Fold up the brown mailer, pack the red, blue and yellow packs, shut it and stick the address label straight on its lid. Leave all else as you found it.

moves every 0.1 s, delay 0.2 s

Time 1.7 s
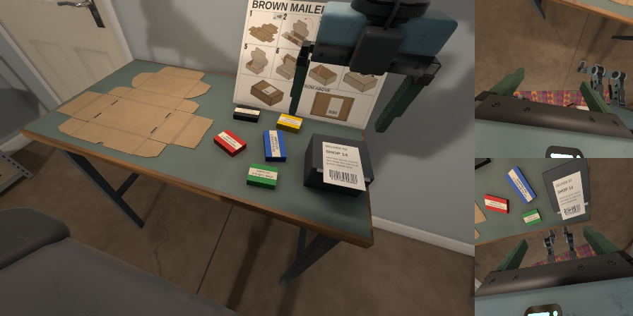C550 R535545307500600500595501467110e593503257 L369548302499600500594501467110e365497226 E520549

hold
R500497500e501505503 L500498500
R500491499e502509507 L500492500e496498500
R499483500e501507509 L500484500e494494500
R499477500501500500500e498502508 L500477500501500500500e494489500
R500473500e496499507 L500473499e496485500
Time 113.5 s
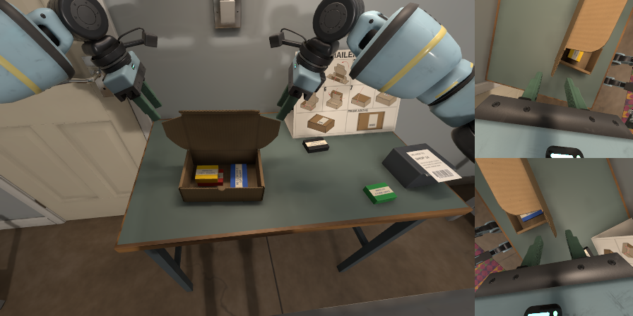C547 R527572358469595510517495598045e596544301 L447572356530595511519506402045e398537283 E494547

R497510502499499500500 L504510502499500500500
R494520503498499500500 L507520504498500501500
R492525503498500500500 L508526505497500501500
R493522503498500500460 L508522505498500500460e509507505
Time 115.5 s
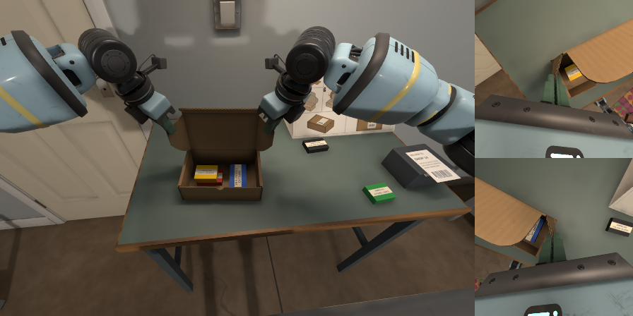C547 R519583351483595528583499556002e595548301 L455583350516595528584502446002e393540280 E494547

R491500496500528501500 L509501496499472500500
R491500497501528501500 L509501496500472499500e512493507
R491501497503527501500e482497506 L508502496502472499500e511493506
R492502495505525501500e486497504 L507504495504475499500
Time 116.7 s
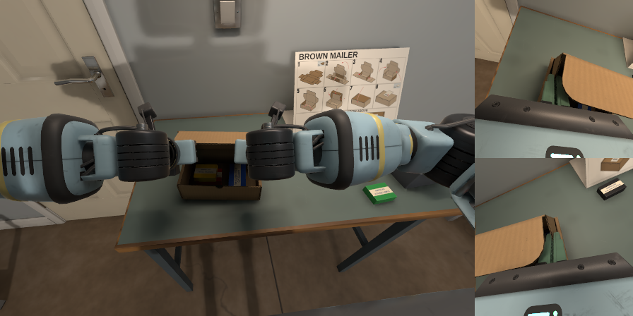C547 R513592337501563578600504495002e589556303 L462592337496563578600496508002e390547278 E494547

R501512492514501501500 L498511493513499500500
hold
L498500501500499500500
hold
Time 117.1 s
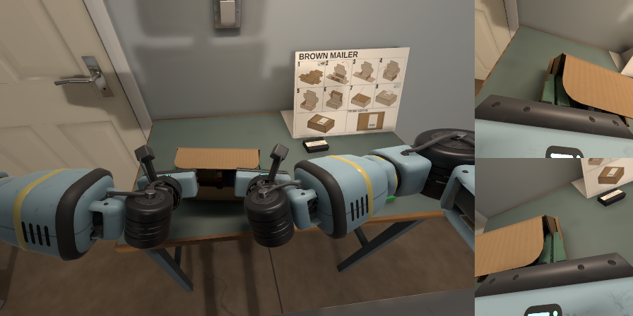C547 R513597334501545589600506496002e587561303 L462597333497545589600495507002e390554277 E494547

hold
L498500501500499500523
hold
hold
hold
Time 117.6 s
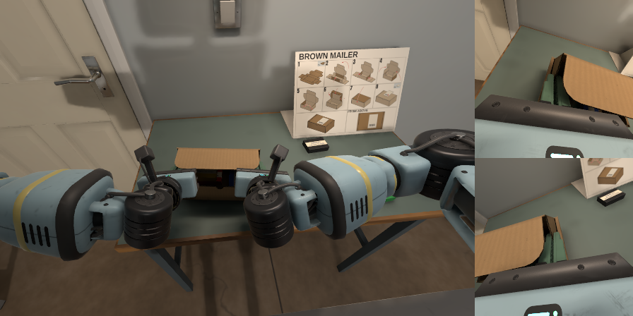C547 R513597334502545589600506495002e587561303 L462597334496545589600495507018e390554277 E494547

L500499498
L494491488499504503500
L486482479499509508500
L475479485498514517500e470469477
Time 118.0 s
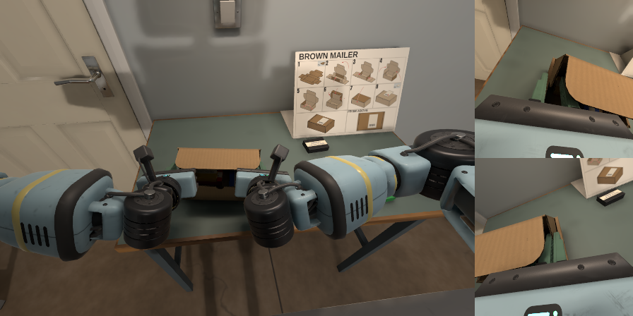C547 R513597334502545589600506495002e586561302 L461596331497546589600496505025e388553276 E494547

L470479497497518525506e471461473
L480475503496519528500e481459479
L494471504496519528507e495459489
Re500500500 L503470503497519529500e503459495
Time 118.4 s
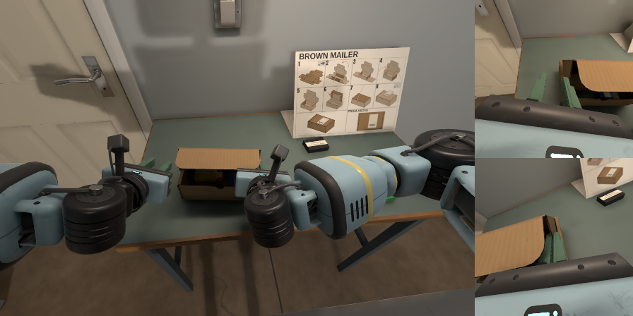C547 R513597334502545589600505495002e587561303 L451586328503550587594528480031e377538266 E494547

L507470503497520529505e508460497
L512475502496519529500e515461502
L519480503497519528504e522462507
L528489503497520528500
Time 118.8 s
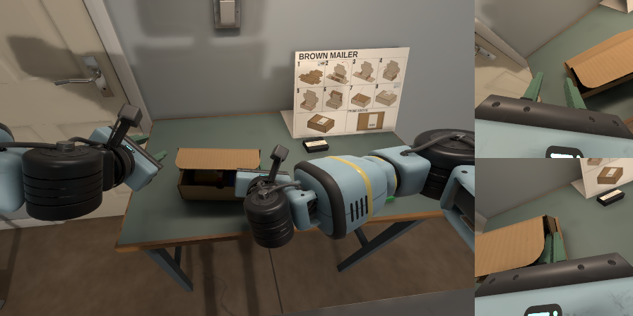C547 R513597334502545589600505495002e587561303 L455572329505557582559565452046e380520265 E494547

L535496503496519528504
L540502503496519528500
L539506503497518526500e550479520
L526515503498512517500e537492516
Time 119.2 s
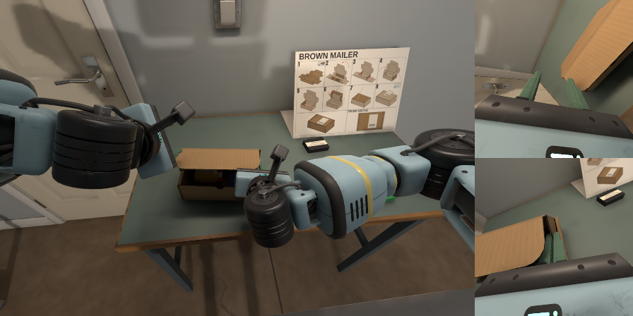C547 R513597334502545589600505495002e587561303 L468571331503563578518576438050e397507273 E494547

L511521502500505508500e519506513
L502516501e506509508
Le501503502
hold
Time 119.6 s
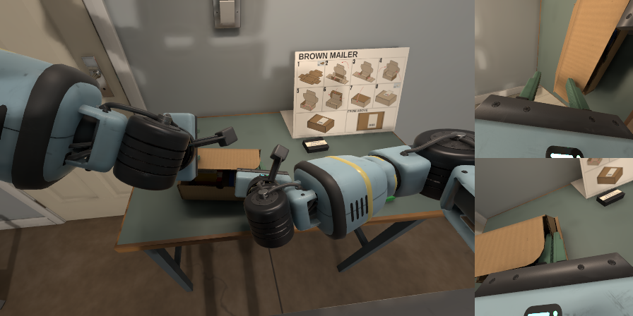C547 R513597334502545589600505495002e587561303 L475577332501564577498577436050e408507278 E494547

hold
R500500500500499501523
hold
hold
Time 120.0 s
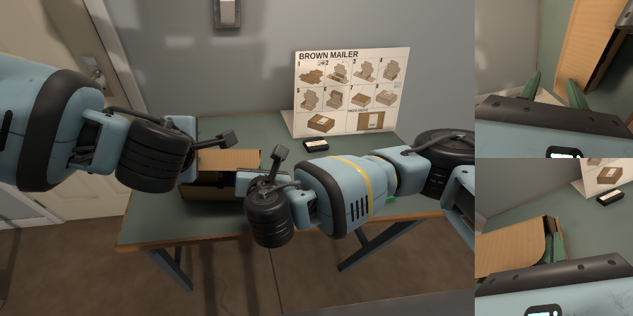C547 R513596334502545589600505495004e587561302 L475577331501564577498577436050e408506278 E494547

hold
R501499498
R507492487498502500500
R516487480496503501506
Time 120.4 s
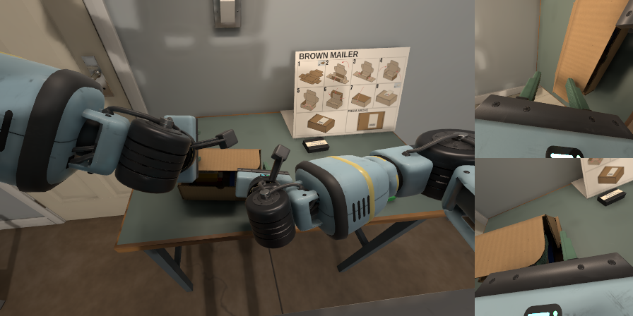C547 R514596334501545589600506496025e587561302 L475577332501564577498577436050e408506278 E494547

R534491492490501501500e539488488
R550500511482498502518e565480474
R547507528474497503500e563477470
R534510537469496504526e540479477
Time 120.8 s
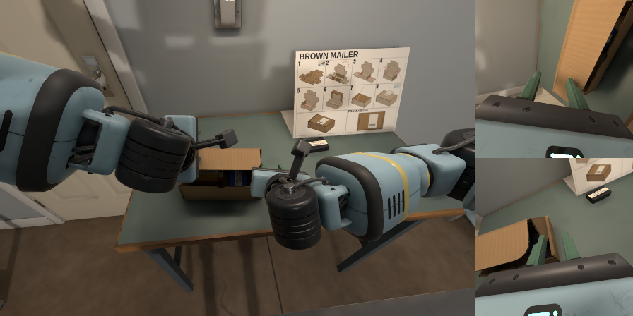C547 R527593331501559581600506494045e603556297 L475577332501564577499577436050e408506278 E494547

R515508541470495505500e514484492
R501507540473495505500e493490506
R493506538476496504520
R488505535480497503500
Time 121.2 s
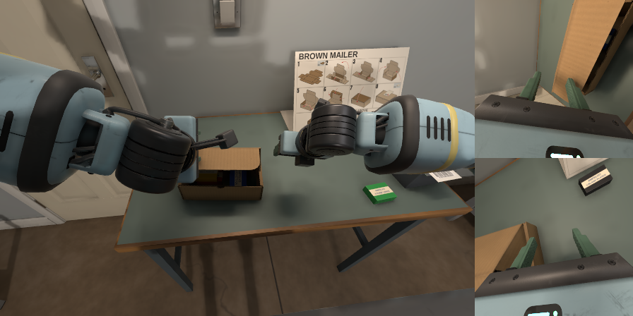C547 R536597348492587548599511497071e611550292 L475577332501564577499577436050e408506278 E494547

R484506532483497502500
R482505531484497502512
R474506526486498502500
R464507520488498502500
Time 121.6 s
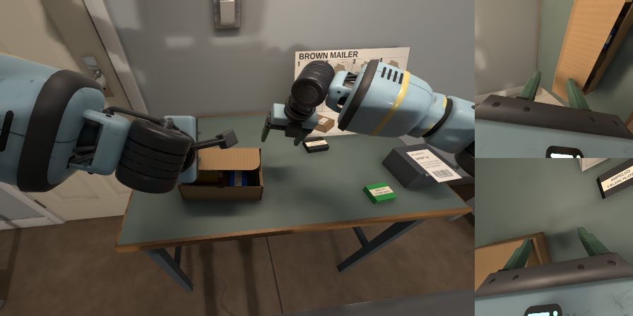C547 R529599363486597521599515499103e595550301 L475577332501564577499577436050e408507278 E494547

R456508515490498501504
R446508507493499500500e434499509
R439509500495500500503e433499503
R441514496497500500500e435503498
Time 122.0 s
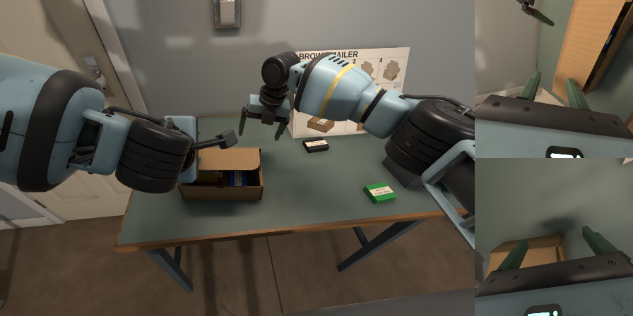C547 R510603369483598505599517499107e569550307 L475578332501564577499577436050e408506278 E494547

R451520494497500500500e443507492
R472522490
R491522488
R502513493
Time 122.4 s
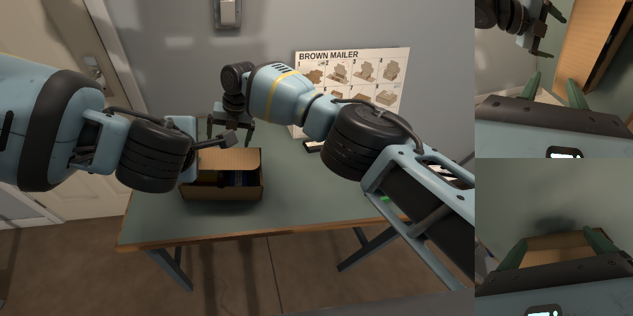C547 R489610365483599500599517499110e547553305 L475577332501564577499577436050e408506278 E494547

hold
R500500500
hold
L500503500
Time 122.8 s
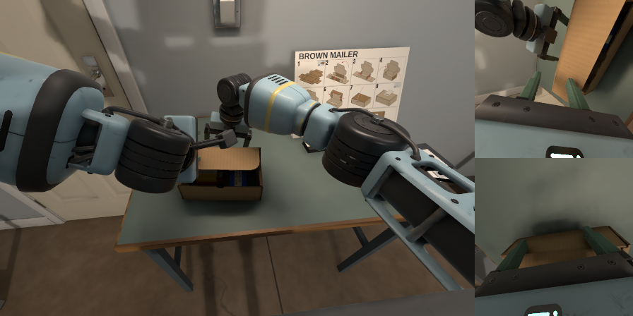C547 R489614363483599500599517498110e549555306 L475577332501564577499577436050e408506278 E494547

L501510501
L502516502499499500500
L503516504
L502514507
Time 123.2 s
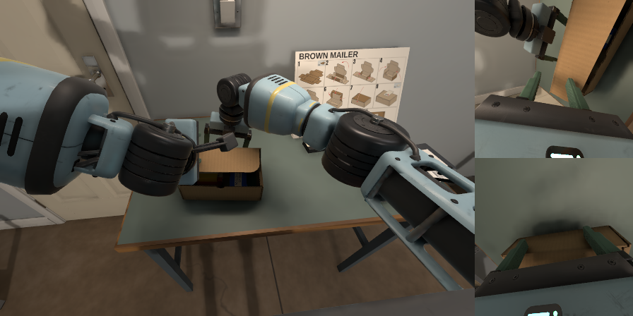C547 R489614364483599500599517498110e549555306 L475581332501564577499577436049e409509280 E494547

L500514507
L500516505501500500492
L500515506
L500514507500500500497e505508505
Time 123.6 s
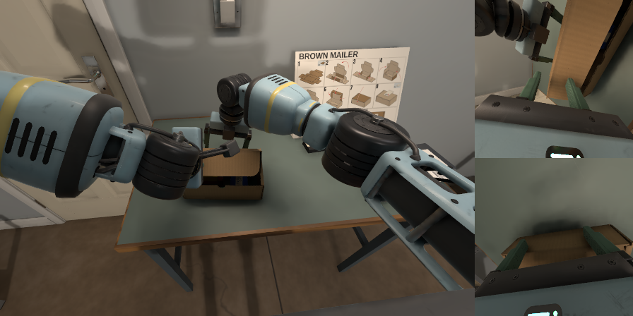C547 R489613364483599501599517499110e549555306 L475587334500564577499577436041e410513282 E494547

L500513503e504507504
L500514499500500500495e503508504
L500515496
L500514496501499499495
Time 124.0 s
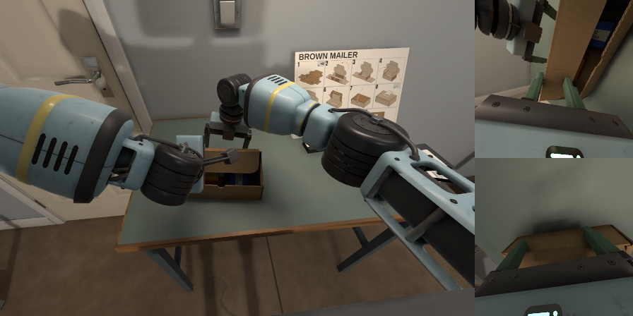C547 R489614364483599501599517498110e549555306 L476593334500564576499576436036e411516284 E494547

L499519496
L499522496500500500500
L499515498
hold
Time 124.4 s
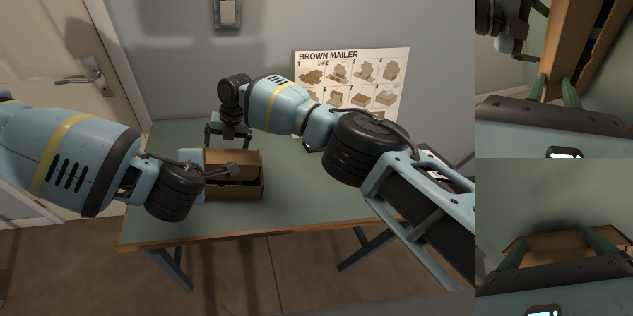C547 R489614364483599501599517498110e549555306 L476600332500564577499577436033e412522286 E494547

hold
R502484505 L499502498490500500507
R506467509500501500500 L499502494480501501516e497482493
R511454506501499499500 L499500492477501501500
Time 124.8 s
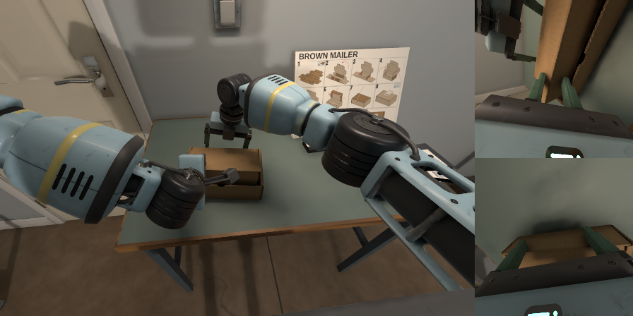C547 R490611364483599500599517498110e549554306 L475601331500568573499573432039e411522286 E494547

R518455499502496497491e519475504 L501500490478501500505
R530466493505492494500e538479503 L501503490484501500500
R543485487506489492500e552489502 L501510492489501500500
R553495484506487490493e557495499 L500517492492500500500
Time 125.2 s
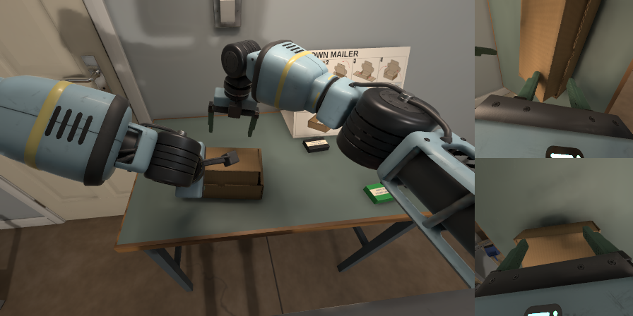C547 R500593364489599505599510507101e558544308 L475602327501588548497548412054e411515284 E494547

R559492483508485489500e560491494 L500517495496500500500
R563494480508484487493 L500519496498500500500
R564493480508483487500 L500518497
R564495481509483487493 L500506499498500500492
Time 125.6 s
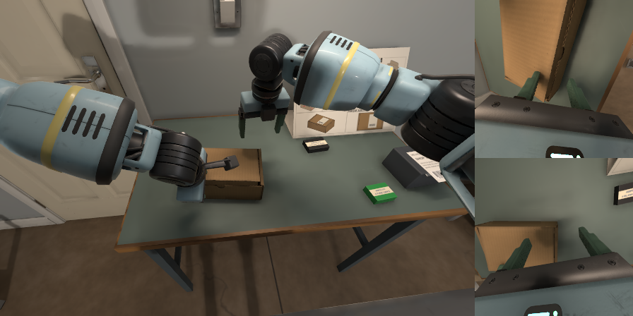C547 R523590357502599515596494526087e584541305 L475609325501590543497543410054e411519285 E494547

R565496481509483487500e558493473 L499484502496500500500
R565496480508483487493e555494469 L492469510492500499479
R564497480508483487500e553497464 L479473521486501498500
R562500481509483487493e550500459 L468484530482501496483
